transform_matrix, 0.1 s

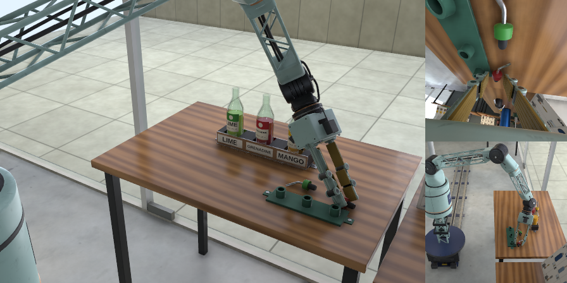R 788 -525 36, -23 -60 -76, 97 -23 -11, 46. Base. Camera -280 -825 747, 73 51 -46, 57 -82 -1
matrix: 0.109 0.966 -0.234 0.788 0.762 -0.232 -0.604 -0.525 -0.638 -0.113 -0.761 0.036; gripper: 0.046
base: 0.000 0.000 0.000

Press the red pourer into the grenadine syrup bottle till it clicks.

matrix: 0.108 0.967 -0.230 0.788 0.761 -0.229 -0.606 -0.526 -0.639 -0.109 -0.761 0.036
